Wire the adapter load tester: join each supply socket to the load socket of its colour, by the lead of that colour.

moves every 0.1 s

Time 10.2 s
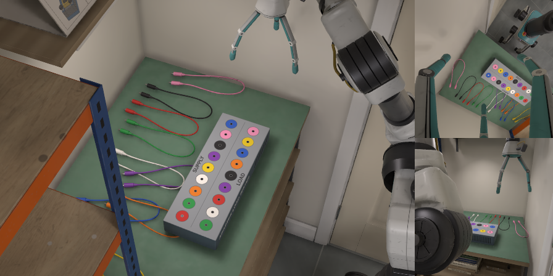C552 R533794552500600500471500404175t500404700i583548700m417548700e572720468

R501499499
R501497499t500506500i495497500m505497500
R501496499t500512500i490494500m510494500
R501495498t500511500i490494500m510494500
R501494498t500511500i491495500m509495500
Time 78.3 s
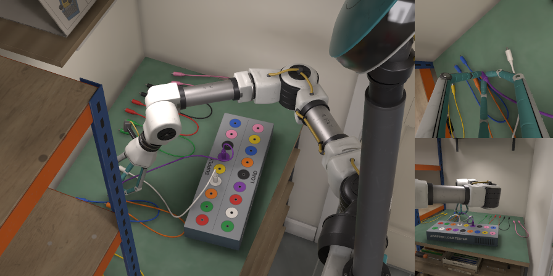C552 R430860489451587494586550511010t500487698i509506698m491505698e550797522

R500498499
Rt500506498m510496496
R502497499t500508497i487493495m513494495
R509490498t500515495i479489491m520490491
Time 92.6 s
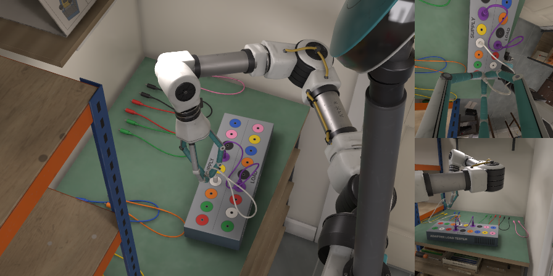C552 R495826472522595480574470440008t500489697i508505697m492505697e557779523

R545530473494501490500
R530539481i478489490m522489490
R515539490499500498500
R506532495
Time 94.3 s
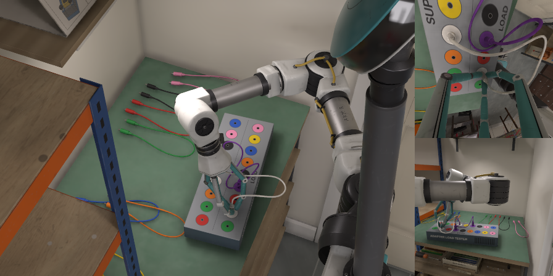C552 R508850465528592474571462441008t500490697i508506697m492507697e566789525

R500505499t500513495
hold
hold
Rt500512496i479486489m522486489
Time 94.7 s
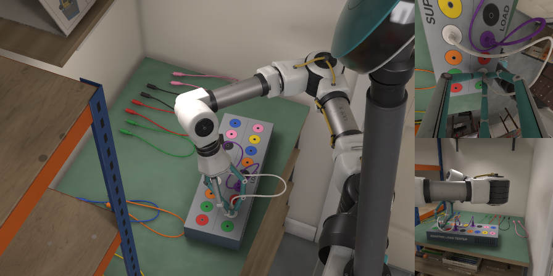C552 R508851465528593474571462441007t500490697i507507697m492507697e566789525

Rt500509497i483488492m518489492
R501501499t500505499i488491495m512492495
R501499499t500503500i492494497m508495497
R501498498501500502500t500502500i497498499m503498499
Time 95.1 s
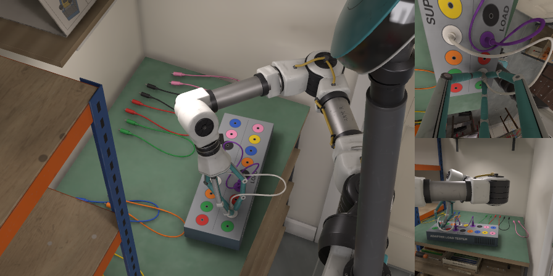C552 R508850465528593474571462441009t500489698i508506697m492507698e566789525

R502498497503500504500t500501499i500501500m500501500
R503497496507500507500t500500499i500501500m499501500
R504495495510500511500t500499499i501501500m499501500e513489501
R505491494514500515500e515487501
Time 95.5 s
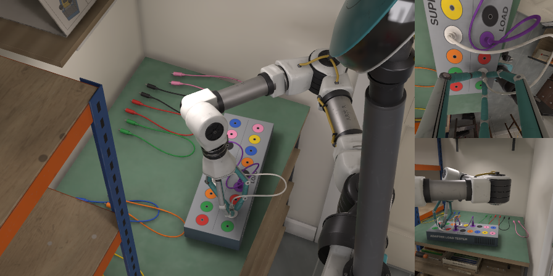C552 R508850465519597482575474439012t500488697i509508698m490508698e568788526

R506488494517500518500
R506485494515500516500
R504483495511500511500
R502487497506500506500
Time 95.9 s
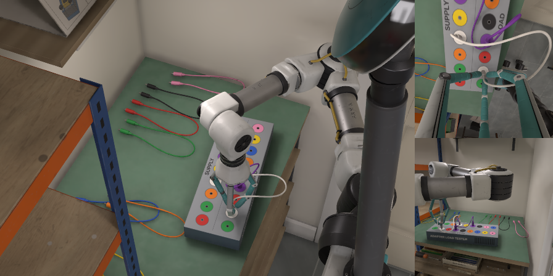C552 R508845464501600499577498436012t500487697i509508698m490508698e571783526

R501492497t500499500i502501500m498501500
Rt500497502i504501501m496501501
Rt500496502i505501501m495501501
R501499499i504500501m496500501
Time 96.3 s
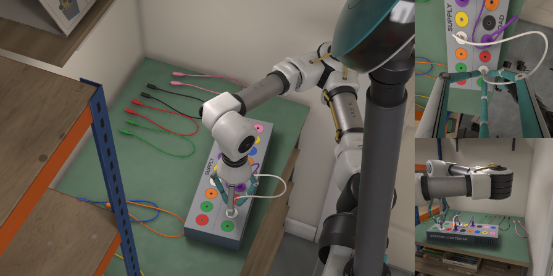C552 R508844464500600500577500436020t500484699i514509698m486509699e571782526

Rt500498501
Ri501500501
Rt500501501i500500501m501499501
R500498499t500504500i497498500m503498500
R499497500t500502499i498499499m502499499
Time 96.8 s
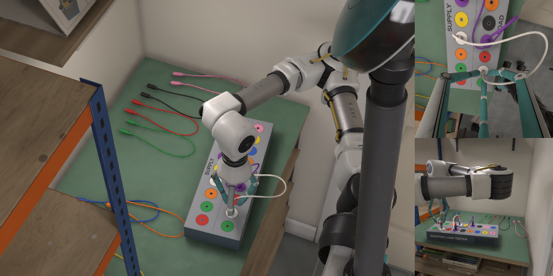C552 R508844464500600500577500436020t500484700i514508699m486508700e571782526

Rt500506498i492495498m507496498
Rt500504500i497498500m503498500
Ri498499501m502499501
Rt500502501i498499501m502499501
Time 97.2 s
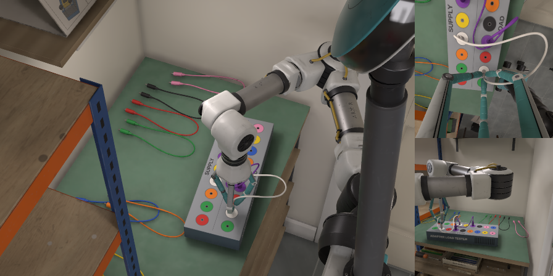C552 R508844465500600500577500436009t500489699i510506699m490506699e571782526

Rt500504501m503498501
Rt500505500i496498500m504498500
Rt500505500i496498500m501500500
Rt500504499i497498499m504498499
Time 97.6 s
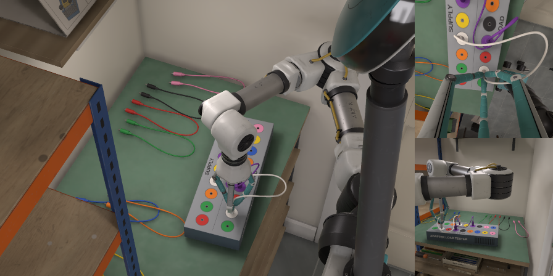C552 R508844465500600500577500436004t500493700i507505700m492505700e571782526

Rt500508497i491495496m510494496
Rt500509496i489493495m512492495
R500501499
R499504500
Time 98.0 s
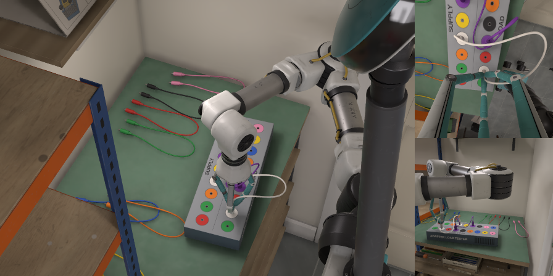C552 R508844465500600500577500436002t500494700i507504699m493504700e571782526

R499507500t500509497
R499511500t500510496i489493495m513492495
R499515500t500511496i487492495m514492494
R500518500t500512496i486492495m515491494
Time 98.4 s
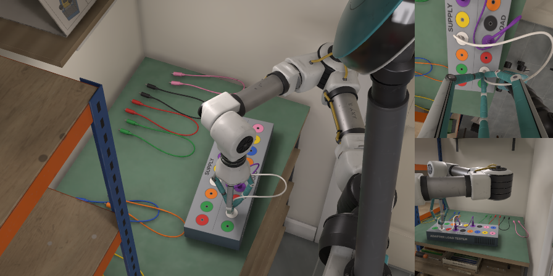C552 R508846465500600500577500436002t500495699i507504699m493504699e571783526

R500514500i485492494
hold
R500513500
hold
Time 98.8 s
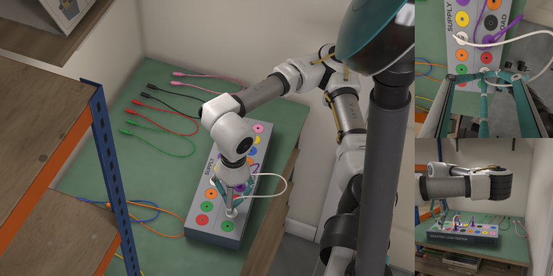C552 R507846465500600500577500436002t500495699i508504698m493504698e571784526

hold
R501505500t500509497i486493496m513492496
R501496500t500501498i494498498m505497498
R501486500t500490500i504503500m494503500
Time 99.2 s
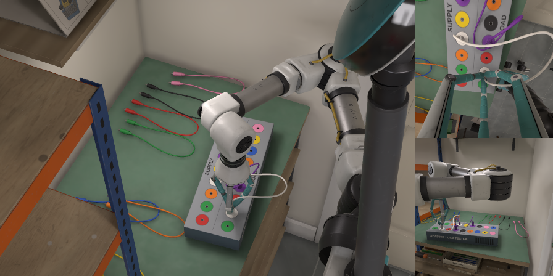C552 R508846465500600499577499436003t500494698i508504699m492505699e571784526

R500474499t500486501i509506501m491505501
R497458499t500488502i510506501m491505501e497485499
R491448500i506503501m495503501e490480497
R474449504501499501500i501501500e480479496
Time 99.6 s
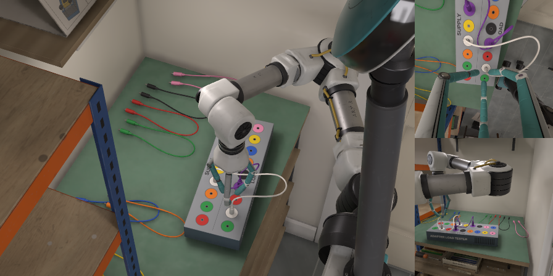C552 R506832466500600500577500436026t500481700i517510700m483510699e569779525

R456457508501497502500
R439473513502494503500
R431486515502492504500
R428496516503490506500
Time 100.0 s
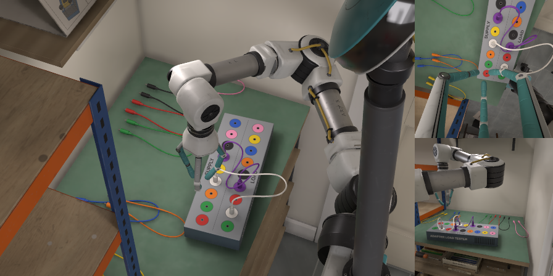C552 R485823470497600501581503442026t500481700i517510699m483510700e556774523

R428500516503489507500e466498490
R427504517504488508500e467499489
R429510516504488508500e467502488
R434523515505488508500e472508490
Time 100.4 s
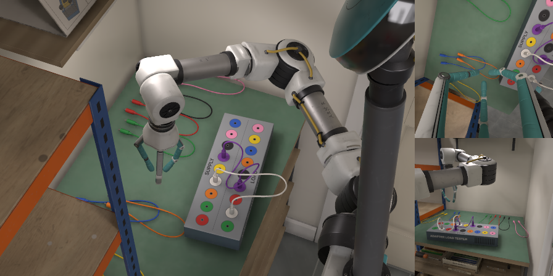C552 R459825477489599503588511454026t500481700i517510699m483510700e543773518

R440538514505489507500
R449551512505490507500
R457560510504491507500
R465560508503492506500
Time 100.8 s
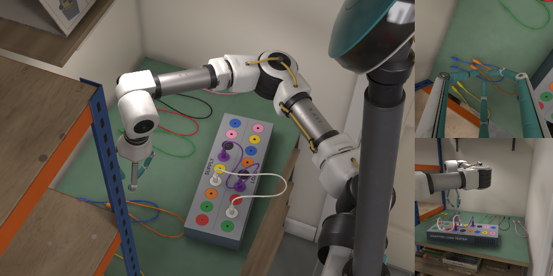C552 R440842481481598506592520466026t500481700i517510699m483510700e534779515

R470554507
R477542505502497502500
R483531503
R491517501
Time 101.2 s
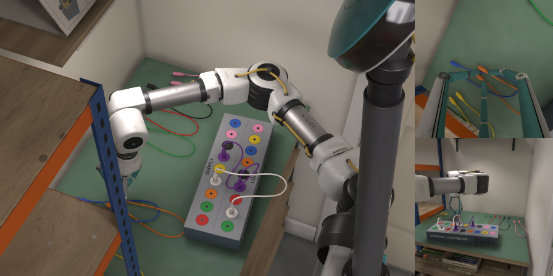C552 R432857483479598507593522469026t500481700i517510699m483510700e529787513

R496507500500500501500
hold
hold
hold
R499512500500499500500
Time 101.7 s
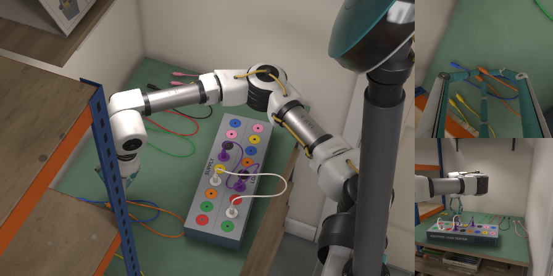C552 R431858483479597507593522469026t500481700i517510699m483510700e529788513

R498524501500498500500
R498528501500498500500
R498521500
R497511499501499501500
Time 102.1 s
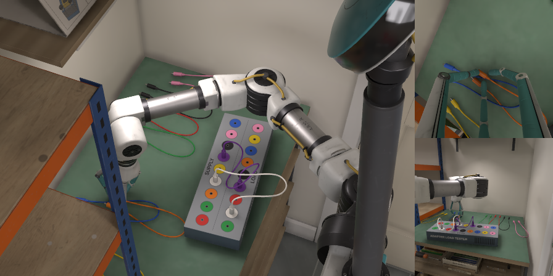C552 R430866484478597506593522471026t500481699i517510699m483510700e529791513

R497506500501500501500
R497506501501500502500
R498505502501500502500
R501505501501500503500t500498501
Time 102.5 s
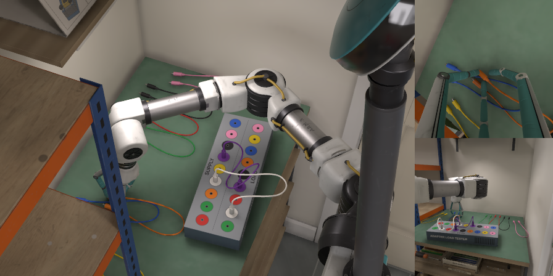C552 R429867484475597507593526472026t500481699i517510699m483510699e529792513

R502505501501500503500i498498500m502498500
R500505501502501506500t500503499i496497499m504497499
R499505502503500508500t500507498i492495497m509495497
R499504501504500510500
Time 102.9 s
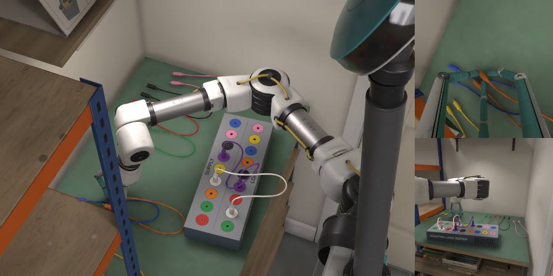C552 R428867484469594509590533472017t500483698i512507698m488506698e532793514

R500503501504500511500t500505499i495498498m505497498
R500503500504501511500i496498499e514501507
R500502500503501510500t500504500i495497499m505497499
R500498499502500507500t500504499i494496498m506496498
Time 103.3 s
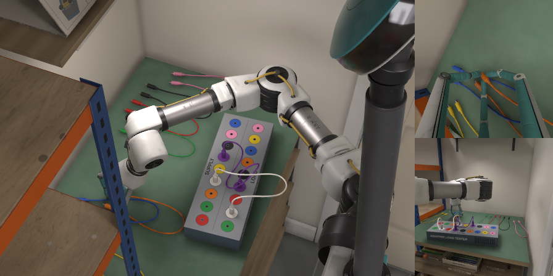C552 R427867485456589514585546474012t500486697i510506697m490506697e537793517

R501493499501500505500t500506499i492495498m508495498
R501483499t500508498i491494497m510495497
R501475499
R500478499m510495496
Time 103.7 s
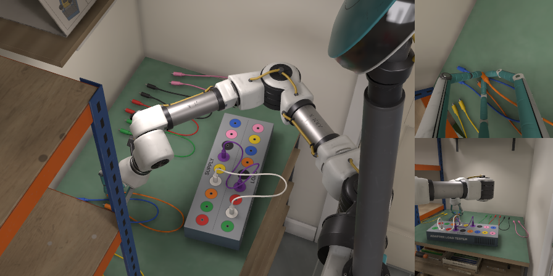C552 R427863485452587514583550474010t500488698i510505698m491505698e539792518

hold
R501496499
hold
hold
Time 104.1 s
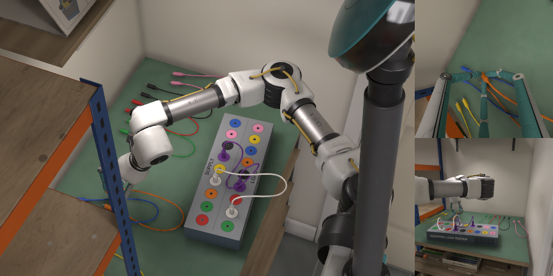C552 R427860485453587514583549474010t500488698i510505698m491505698e539791518

hold
R510490498t500509497i488493495m512493495
R521478497500501499500t500515494i480489491m520489491
R537461496495504495500t500516494i479488490m521488490
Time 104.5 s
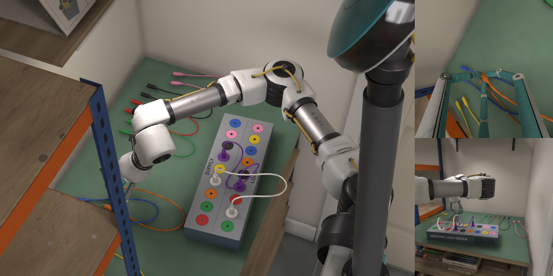C552 R429858485453587514583549474009t500489697i509505697m491505698e541789519

R547450495489508489500
R552444496483513481500e518478506
R554443497479516476500e510476502
R554446497478519472500e504480500
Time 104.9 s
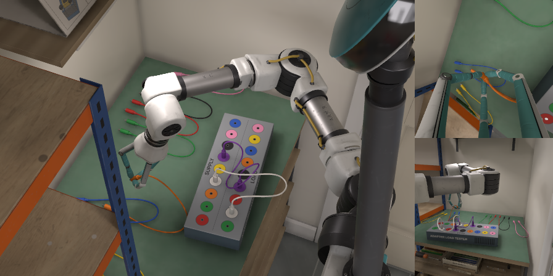C552 R447840484470595504585529456008t500489697i509505697m491505698e547782521

R557453496478520469500e501485499
R561464496480521468500e502493500
R566476496482521467500
R571492495485519468500
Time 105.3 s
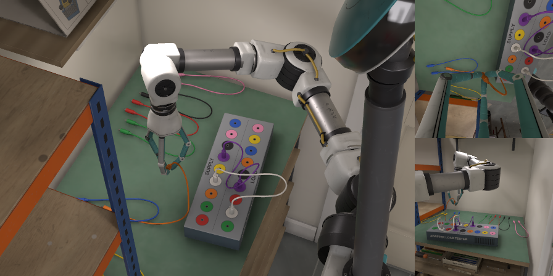C552 R470827481504599483574486434008t500489697i509505697m491505698e549778521

R571508495488517470500
R557527495492511478500
R540540496496506487500
R521541497
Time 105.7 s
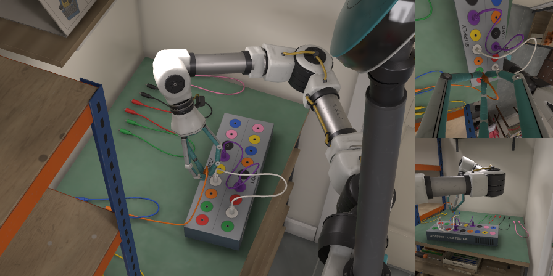C552 R493834480527592470555460427008t500489697i509505697m491505698e558784524

R509534498
R503520498t500514495i479490491m522488490
hold
hold
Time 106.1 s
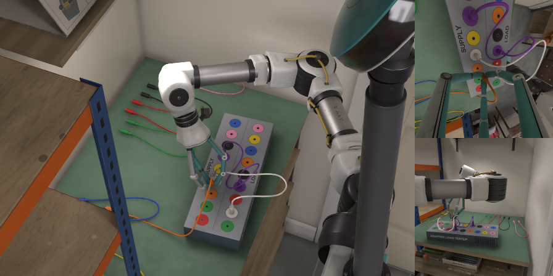C552 R495843479528591470555459427008t500489697i508505697m491505698e560788524

hold
R500507500498500500500
R500515501497500500500
R500518501497500500500
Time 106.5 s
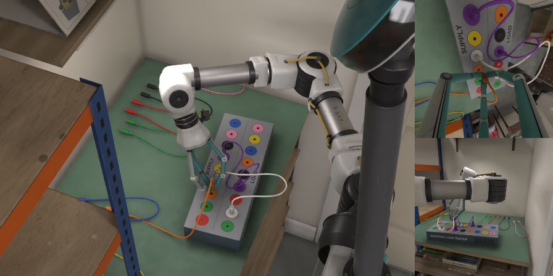C552 R495847479528590467555457428008t500489697i508505697m491505698e560789524

R500515500t500516495i479488491e504504501
R500512499e501502500
R500511499
R500508499
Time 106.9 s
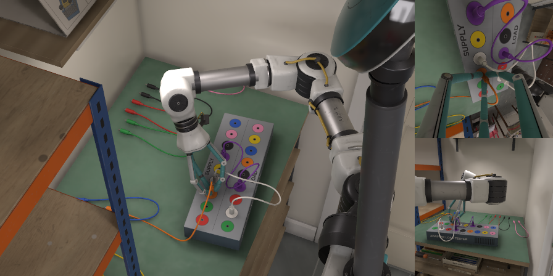C552 R495851480528590467555456429008t500491697i509506698m491506698e561790525

R500506499
hold
Ri478486490m522485490
hold
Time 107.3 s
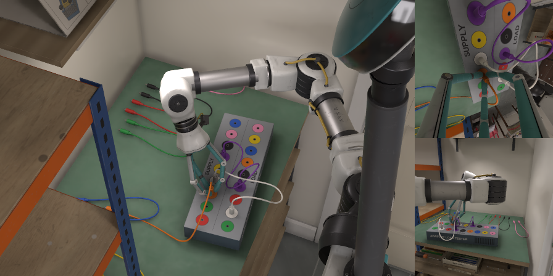C552 R494851480528590467555456429008t500491697i508506698m491507698e560790525

hold
R501501499t500513496i481488492m520487492
R501500499t500510497i484490494m517489493
R502499498502500501500t500506498i490493496m511492495
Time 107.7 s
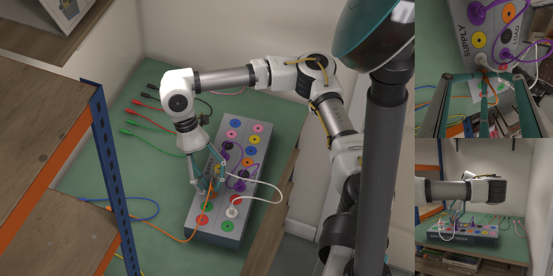C552 R494851480528590467555456429008t500491697i508507698m491507698e560790525

R502498497504500504500t500497501i500498500m501498499
R503497495509500508500t500492502i506502501m494502501
R504495494514501512500t500492502i507503502m493503502
R505491492519501516500t500494501i507504501m494503501
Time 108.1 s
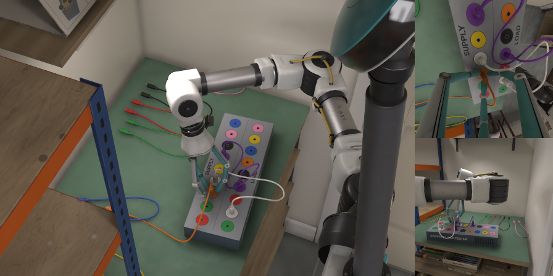C552 R495850479519596477558471424022t500482700i515508699m485509700e564788525

R506486492522501518500t500498500i503502500m498501500
R506483493520500516500
R504482494514500512500i499500500
R502486496507500506500
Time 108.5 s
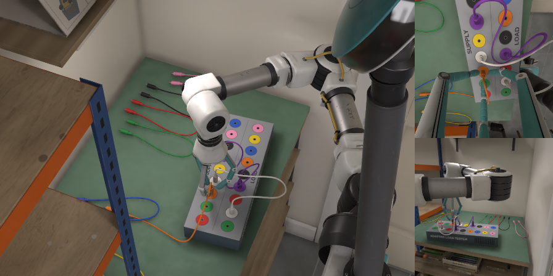C552 R495845479501600499560498420025t500481699i516510699m484509699e569784526

R501493498503500502500
hold
hold
hold
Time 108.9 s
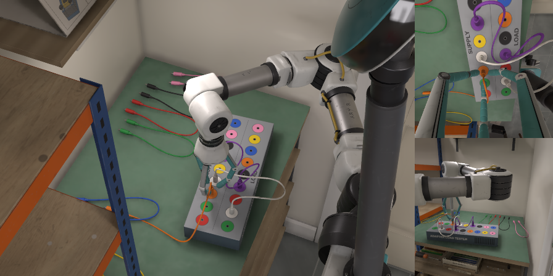C552 R495845479500600500561500420025t500481699i516510699m484509699e569784526

R500493498
R499488499t500502500i498498500m502499500
R499488499t500505500i496497500m504498500
Rm504498500
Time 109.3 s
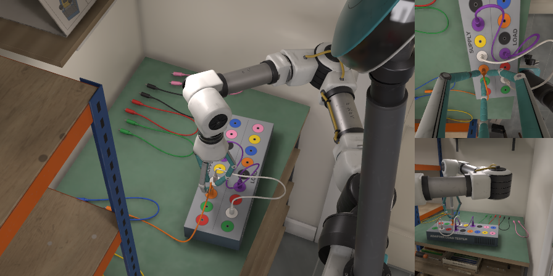C552 R495842479500600500561500420018t500485699i513507699m486508699e569783526

Rt500505500i496498500m504498500
Rt500501500i499499500m501499500
Rt500505499i493496498m507496498
Rt500502500i498499500m502499500
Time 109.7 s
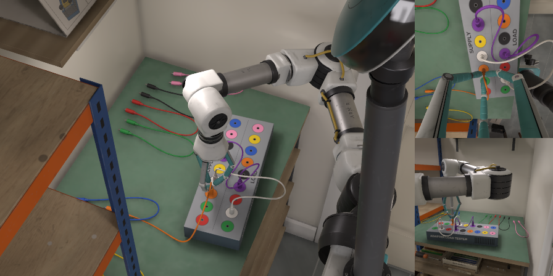C552 R495842479500600500561500420006t500490699i508504698m492505698e569783526

Rt500502499i497499499m503498499
Rt500499501i502501501m499501501
R500501499
R500503499t500501501i500500501m501500501
R500505499t500505500i497498500m504498500
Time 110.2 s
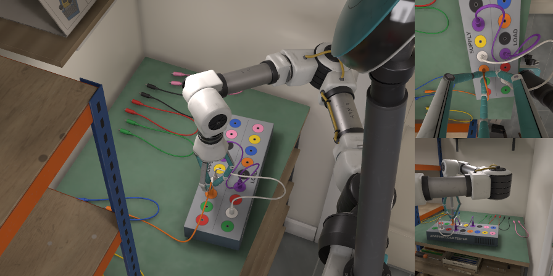C552 R495842479500600500561500420006t500491700i508505699m492505700e569783526

R501506499t500506500i496498500m504497500
R500506500t500506500i496498500m504497500
R500507501t500503499i497499499m503498499
R499511502t500508497i491495497m509494496
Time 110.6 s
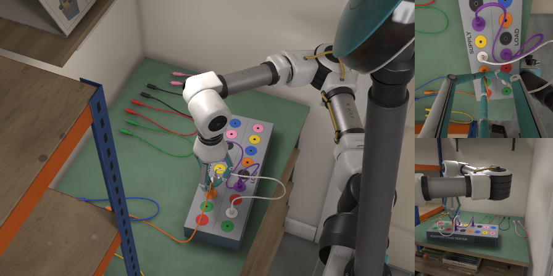C552 R494844480500600500561500420002t500495700i507504700m493505700e569784526

R499513501t500510496i487492495m514491494
R500516500t500511496i486492495m516491494
R500516499t500512495i485491493m517490493e505503501
R501516499
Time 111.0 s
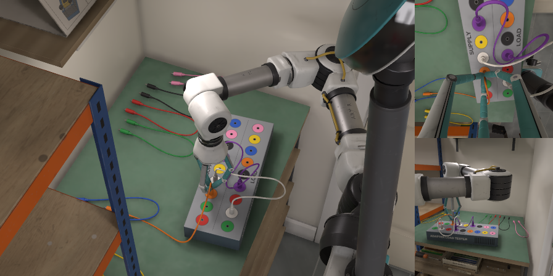C552 R494846480500600500560500420001t500496699i507504698m493504699e569784526

hold
hold
hold
R500505500t500509497i487493497m514493495
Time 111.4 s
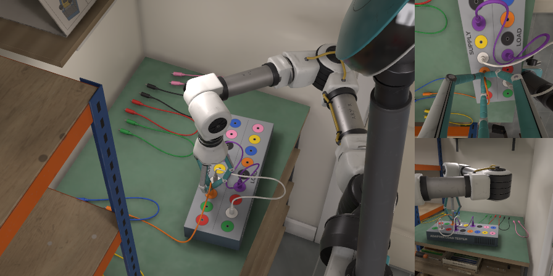C552 R494846480500600500560500420001t500496699i507504698m493503699e569784526

R500496500t500500499i496498499m505498498
R500486499t500489501i506504501m495504500
R500475498t500485501i510505501m491506500
R498460497t500488501i510505501m491506500
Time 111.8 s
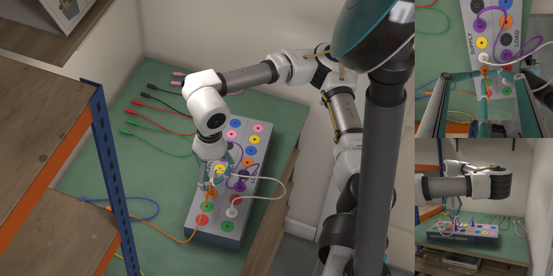C552 R494841480500600500561500420021t500483699i514508699m486508699e569783526

R492451497i505503500m495503500
R475450496500498500500t500499500i501501500
R458456495500496501500e460480491
R442471493501491502500e452482488
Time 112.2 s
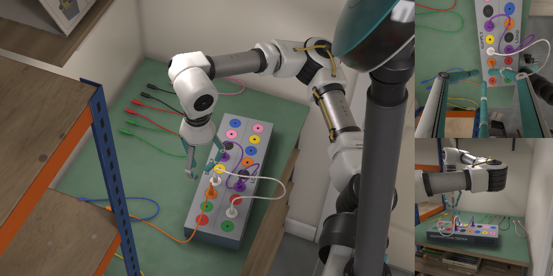C552 R484825479500600500563500422027t500480699i517510699m483510699e560777524

R433485493501486504500
R430495492501481505500
R428499493501478506500
R429500493502476507500
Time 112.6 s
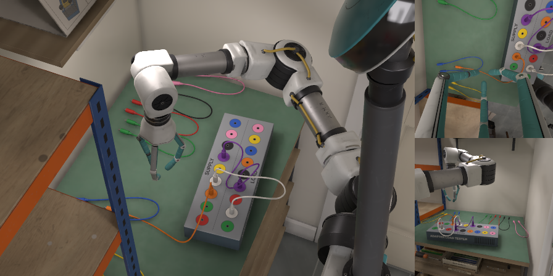C552 R459823477495600500579504438027t500480699i517510699m483510699e541773518

R429501493503475508500
R430505493504474508500
R432512493504474508500
R437526493504475508500
